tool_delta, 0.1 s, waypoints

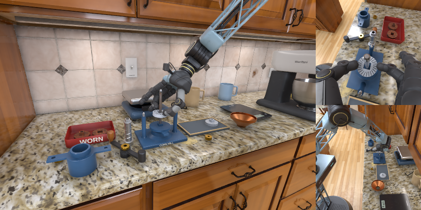R 9 206 552, -55 75 -36, -54 1 84, 46, tips 0 -38 161, 30 95 176, 0 31 160, -30 94 176. Camera 1234, 0 31 95, 100 -2 0

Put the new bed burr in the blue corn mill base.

R491500510499500501486t500517493i500500500m500476489r500500500
